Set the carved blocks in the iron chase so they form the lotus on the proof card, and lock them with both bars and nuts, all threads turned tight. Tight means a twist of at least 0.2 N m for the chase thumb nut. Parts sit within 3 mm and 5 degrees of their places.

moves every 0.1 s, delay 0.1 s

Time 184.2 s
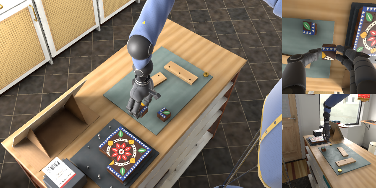C552 R504770442500600500441500419040t500468676i515531678m485530678e544629525

R487498483500457501500e485491482
R486498482500456500500i500491498m500491498e485490482
R487498482500456500500e484491479
R486498483500457501500t500512497e486491481
R487499483500457501500t500511497e486491480
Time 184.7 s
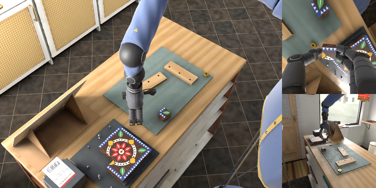C552 R496770433500600500519500402040t500468676i515531678m485530678e534624514

R488499483500457500500e486491479
R487498483500457500500e489504485
R487498483500456500500e491510489
R487499483500457501500e489501483
R487498483500457501500
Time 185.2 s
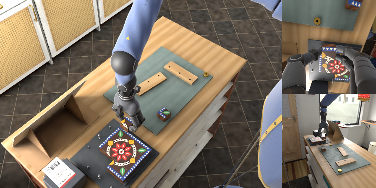C552 R490770425501600500580499440040t500468676i515531678m485530678e528622505

R487498482501457501500
R487498482500457501500
R487499483500457500500e488488474
R486498483500456500500
R487498483500457501500
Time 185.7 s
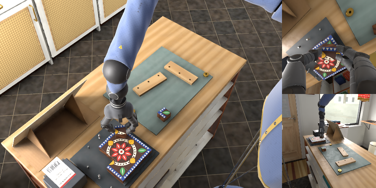C552 R481770416500600500597500525040t500468676i515531678m485530678e521616491

R487498483500457501500
R487498483500456500500e489488468
R487498482501457500500e489486465
R487499482500457501500e491488468
R486498482500456501500
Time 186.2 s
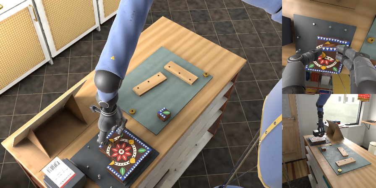C552 R474770407501600500549499587040t500468676i515531678m485530678e515608474

R487498484500457500500
R487498483500456500500
R487499483500456500500
R488499483500458501500
R488498484500461501500e495504482
